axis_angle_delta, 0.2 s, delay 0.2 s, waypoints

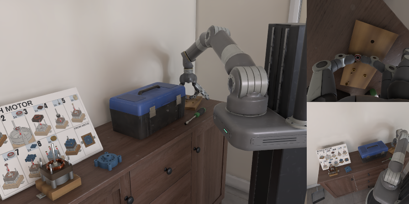R 128 -729 26, 0 0 -100, -98 19 0, 14, tips 0 -20 158, 30 124 157, 0 17 160, -30 124 158. Base. Camera 473 915 555, -7 -95 -31, -100 8 -3

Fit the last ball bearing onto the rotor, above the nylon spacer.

position: 0.0 0.0 0.9; rotation: 1.00 0.02 0.00 0.5; gripper: 0.0; thumb: 0.0 0.4 -0.1; index: 0.0 -1.3 1.0; middle: 0.0 -0.5 -0.1; ring: 0.0 -1.3 1.0
base: 0.0 0.0 0.0
